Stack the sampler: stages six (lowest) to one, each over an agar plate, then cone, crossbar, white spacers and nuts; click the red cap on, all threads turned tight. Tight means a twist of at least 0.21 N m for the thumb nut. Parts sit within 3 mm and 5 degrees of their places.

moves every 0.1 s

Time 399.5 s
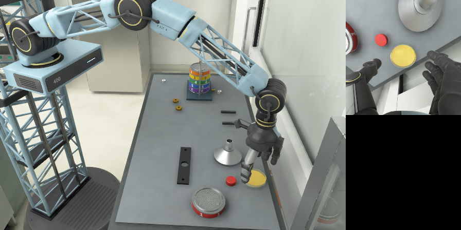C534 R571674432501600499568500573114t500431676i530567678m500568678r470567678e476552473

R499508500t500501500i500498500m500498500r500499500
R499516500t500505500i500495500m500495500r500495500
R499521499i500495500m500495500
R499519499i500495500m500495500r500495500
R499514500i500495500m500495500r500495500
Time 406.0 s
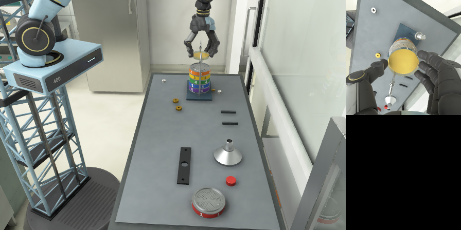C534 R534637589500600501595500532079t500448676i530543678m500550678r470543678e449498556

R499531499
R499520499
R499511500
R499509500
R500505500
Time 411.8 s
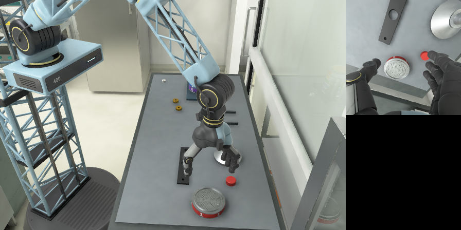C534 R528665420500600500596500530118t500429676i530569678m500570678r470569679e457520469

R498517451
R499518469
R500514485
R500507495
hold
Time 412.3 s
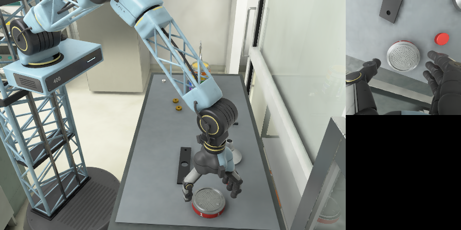C534 R528673405500600500596500529118t500429676i530569678m500570678r470569679e458530460

hold
hold
hold
R500509501
R500517501
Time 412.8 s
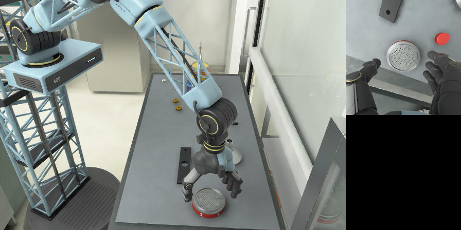C534 R528674405500600499596500529118t500429676i530569678m500570678r470569679e458531460

R499522501
R500520500
R499516500
R500512500
hold
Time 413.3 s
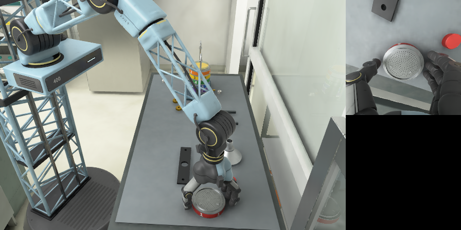C534 R528683405500600499596500529118t500429676i530569678m500570678r470569679e460537458

hold
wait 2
Rt500502500i500499500
Rt500505500i500495500m500496500r500497500
Rt500509500i500492500m500492500r500493500
Rt500511500i500490500m500490500r500490500
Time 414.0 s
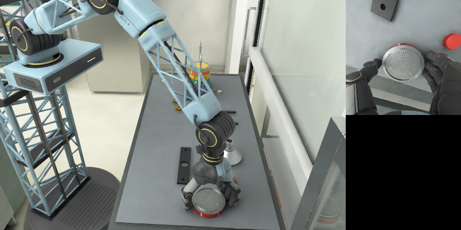C534 R528683405500600499596500529110t500433676i530564678m500566678r470566679e460537458

Ri500489500m500489500r500490500
Rt500497500i500495500m500490500r500490500
Rt500493500i500495500m500501500r500496500
Rr500496500
Rt500504500i500498500m500499500r500500499
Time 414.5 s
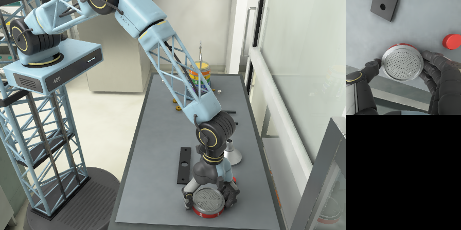C534 R528683405500600499596500529106t500432676i530554678m500561678r470555679e460537458

Rt500513500i500495500m500493500r500496500
Rt500517500i500493500m500490500r500494500
Rt500504500i500499500m500499500r500499500
Rt500507500i500497500m500497500r500498500
Rt500512500i500495500m500494500r500496500
R500499500t500515500i500493500m500492500r500494500
R500491501t500515500i500492500m500491500r500493500
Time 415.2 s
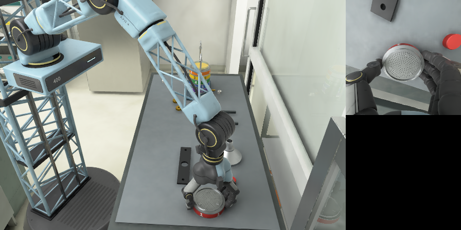C534 R528683405500600499596500529099t500438676i530553678m500560678r470553678e460537458

R500482505
R501475521i500492499
R501473540e499469529
R502473554
R502473559
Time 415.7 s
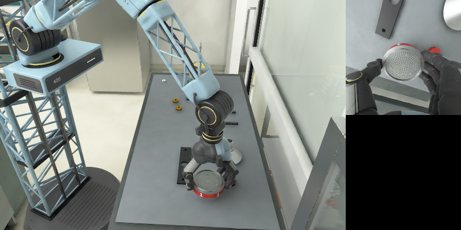C534 R528672420500600499596500529099t500438676i530552678m500560678r470552678e459524468

R501473560500499500500
R501474560
R502474560
R502475560
R502474559
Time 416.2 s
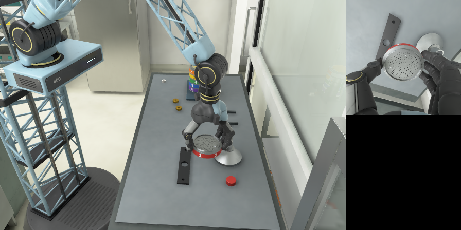C534 R529659451501600499596500530099t500438676i530552678m500560678r470552678e456508488

R502474560
R502474560
R502475560
R502474559500499501500
R502474559
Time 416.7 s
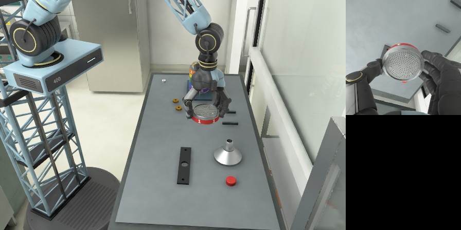C534 R530646482501600499595500530099t500438676i530552678m500560678r470552678e450497506

R502474560
R502475560e488486532
R502475560e488487531
R502475560e488489529
R502475560e487490527
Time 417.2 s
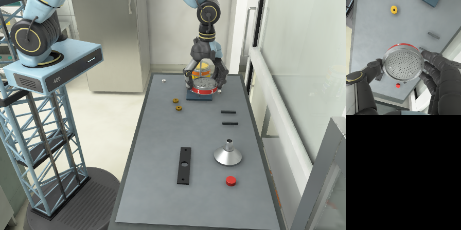C534 R531633513500600499595500530099t500438676i530552678m500560678r470552678e444489522

R502474559501499500500e488491525
R502474560
R502474560
R502475560
R502475559
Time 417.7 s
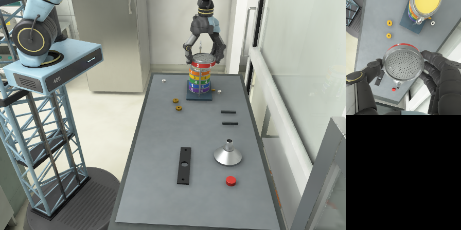C534 R532620544500600499595500531099t500438676i530552678m500560678r470552678e438485535

R503474559500499500500
R502475560
R502476561
R502480560
R502498555
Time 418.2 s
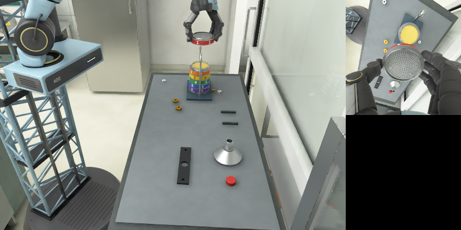C534 R533608576500600499595500532099t500438676i530552678m500560678r470552678e436485546

R501517547
R501529529
R500527512
R499517501
hold
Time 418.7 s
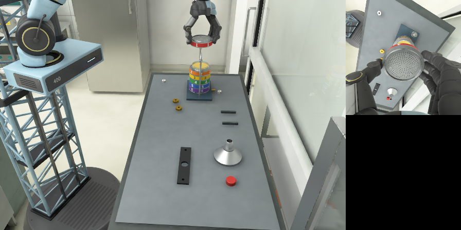C534 R534618589500600499595501532099t500438676i530552678m500560678r470552678e441491553

hold
hold
hold
hold
R500510499
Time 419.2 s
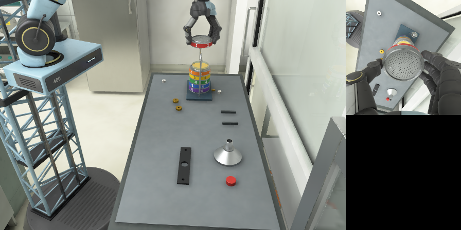C534 R534618589500600499595500532099t500438676i530552678m500560678r470552678e441491553

R500522499
R500538499
R500546500
R498548500
R499541500
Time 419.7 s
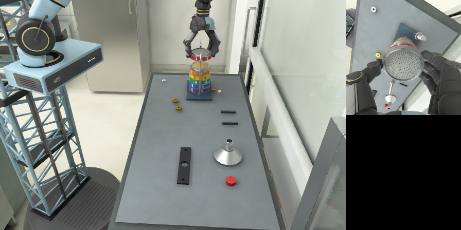C534 R534637589500600499595501532099t500438676i530552678m500560678r470552678e449498556

R499529499
R499519499
R500512499
R500509500
R500505500
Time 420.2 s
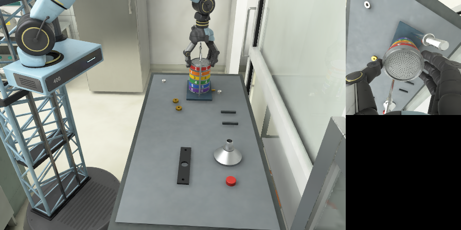C534 R534648589500600499595500532099t500438676i530552678m500560678r470552678e454503557

hold
hold
hold
Rt500514500i500494500r500495500
Rt500507502i500501501m500497501r500505501
Rt500493504i500527502m500508503r500529500
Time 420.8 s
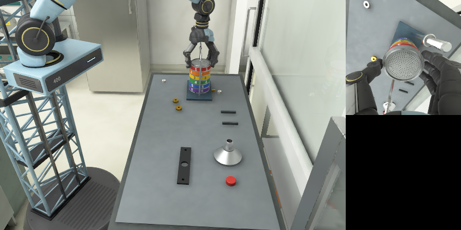C534 R534649589500600499595500532100t500438677i530555679m500562678r470555679e454503557

Rt500478503i500553492m500523502r500553491
Rt500474500i500561481m500526500r500560480
Rt500478497i500538483m500516498r500536485
Rt500489497i500517489m500509497r500519488
Rt500493498i500511491r500510492
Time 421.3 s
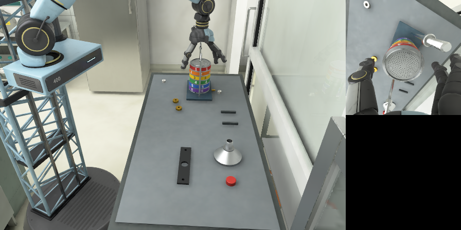C534 R534649589500600499595500532152t500411677i530617663m500588678r470618662e454503557

Rt500495498m500504499r500508494
R500498500t500499499m500498500
R500488500t500505499m500494500e493495502
R500474499t500508499m500490500
R500457499t500510500m500490500
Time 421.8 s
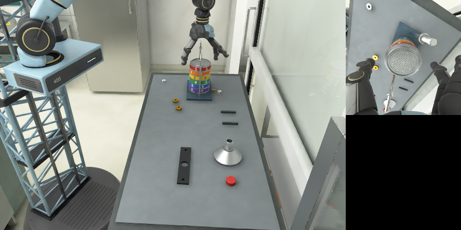C534 R534642589500600499595500532143t500415676i530624657m500581678r470625657e451501557

R500447494t500510500m500490500
R502444485t500509500m500490500
R504449474t500507500m500489500
R506465459t500506500m500489500
R508482447500499501500t500506500m500489500
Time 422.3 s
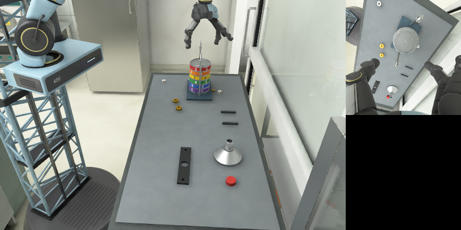C534 R535618576501600499595500532115t500426677i530624657m500565678r470625657e441490549

R509500442t500507499m500489500
R509511441t500508499m500489500
R507519442t500508499m500488500
R508520442t500509500m500488500
R508520442t500509500m500488500
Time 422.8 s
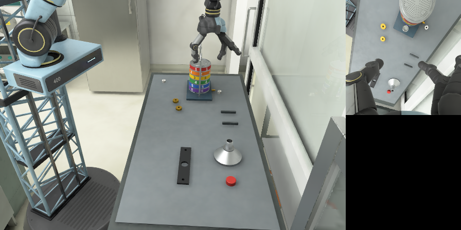C534 R540625546500600500594500533087t500437676i530624657m500548678r470625657e445491536

R508520442t500510500m500489500
R507521443t500510500m500489500
R508520443t500509500m500488500
R508520443t500509500m500495500
R508520443t500510500m500495500
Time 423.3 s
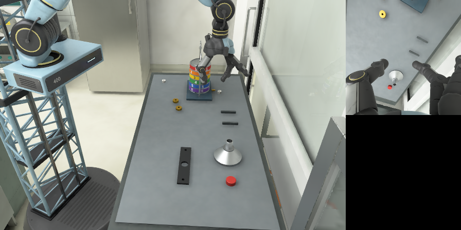C534 R544635516500600500594501533060t500450676i530624657m500534678r470625657e452496523

R508520443t500512500m500497500e514514477
R507520443t500512500
R508520443t500512500
R508521443t500502499i500500501m500496499r500499501
R508521443t500504499i500496504m500490498r500497503
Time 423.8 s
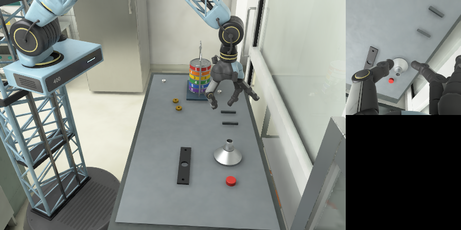C534 R548646486499600500594501533043t500463676i530625657m500529678r470624657e460505509

R507520444t500502500i500501500m500501500r500500499
R507519445500499499500t500502500i500500499m500499500r500501499
R507519448t500503500i500502498m500505501
R505520462i500502498
R503518479i500505496
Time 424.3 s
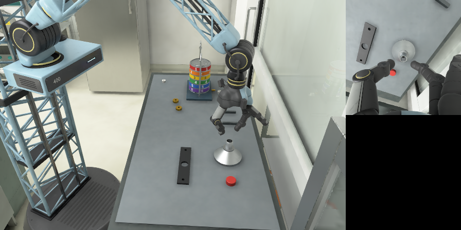C534 R552657462500600500594500533040t500466676i530622659m500529678r470625657e465516493

R501511493
Ri500502498
hold
hold
hold
hold
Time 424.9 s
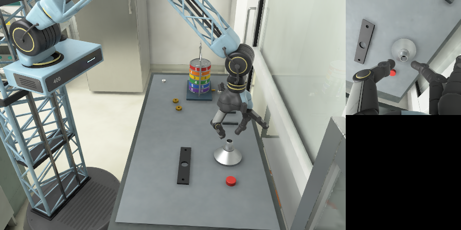C534 R552658461500600499594500533040t500467675i530625657m500530678r470625657e466518492

R500509500
R501518501
R501525501
R501524501
R499518500
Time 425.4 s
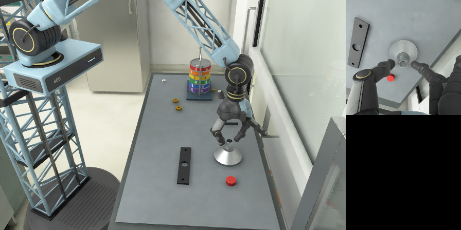C534 R552668461500600500594500533040t500467675i530625657m500530678r470625657e469523491

R499512500
R500506500
R500502500
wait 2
Rt500503500m500497500
Rt500506500m500493500
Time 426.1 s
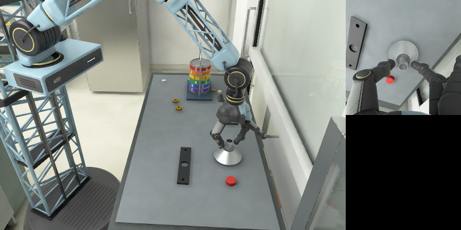C534 R552670461500600499594500533039t500467675i530625657m500530678r470625657e470525491

Rt500509500m500490500
Rt500511500m500489500
Rt500510500m500495500
Rt500499500m500499499
Rt500503498i500497502m500491496r500498502
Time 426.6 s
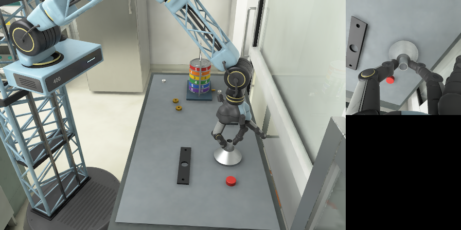C534 R552670461500600499594500533023t500475676i530625657m500522678r470625657e470525491

Rt500508496i500493506m500483493r500494505
Rt500513495i500493506m500478491r500493506
Ri500492506m500480493r500493506
R500495500i500492506r500492506
R500486500i500492506r500492506
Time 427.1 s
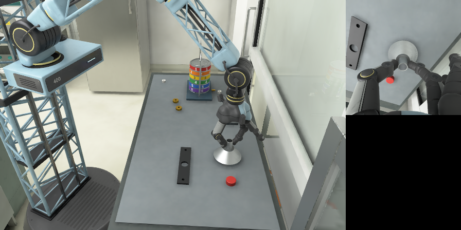C534 R552669461500600499594500533020t500476675i530614666m500519678r470615665e470525491

R500472503i500492505r500492506
R499457507i500492505m500481492r500492505
R498448516i500492505
R496447528i500492505r500497502
R494453541i500492504r500495502
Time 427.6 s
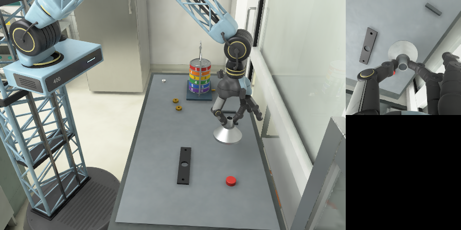C534 R551647470501600499594499534020t500476675i530602673m500519678r470606671e462511496

R493462550e483471533
R492468555
R492471557500501501500i500497501r500495502
R492472557i500497501r500494503
R492473557
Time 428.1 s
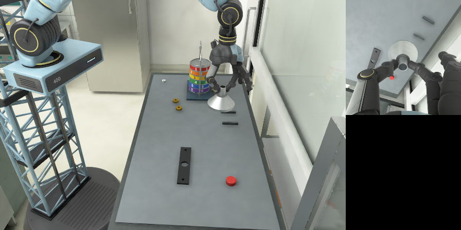C534 R547631498501600499595500533020t500476675i530595676m500519678r470597675e453498513

R492473557
R492473557
R492473557
R491473558
R492472557
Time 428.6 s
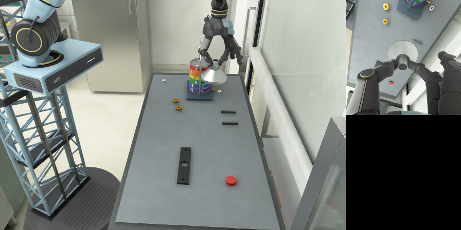C534 R543617529500600499594500533020t500476675i530594676m500519678r470595676e444489526

R492472557
R492473557
R492473557
R492473557
R492472557
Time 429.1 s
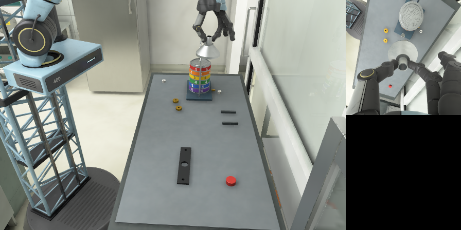C534 R538603558500600499594500533020t500476675i530594676m500519678r470595676e437485537

R492473558500500500500
R492474558
R492487556
R492507550
R494524537
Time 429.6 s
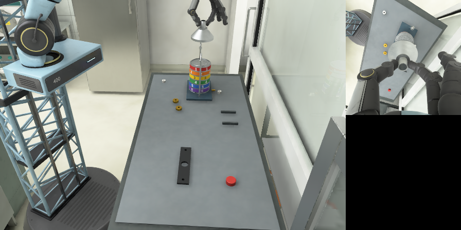C534 R534598586500600499595500533020t500476675i530594676m500519678r470595676e434485547

R497529519
R499521505
R500510499
hold
hold
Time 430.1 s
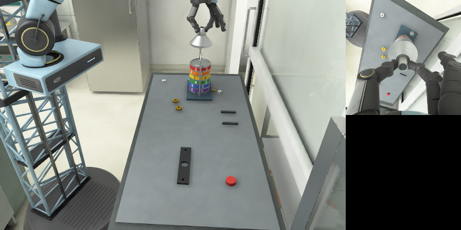C534 R534605589500600499595500533020t500476675i530594676m500519678r470595676e438488550

hold
hold
R499512499500501499500e501502505
R499526499501501498500
R499541500
R500546499
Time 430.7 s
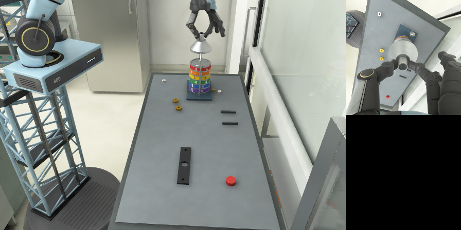C534 R534615589502600500595498532020t500476675i530594676m500519678r470595676e440489551

R499540499
R499527500
R499515500
R500510500
R500506500
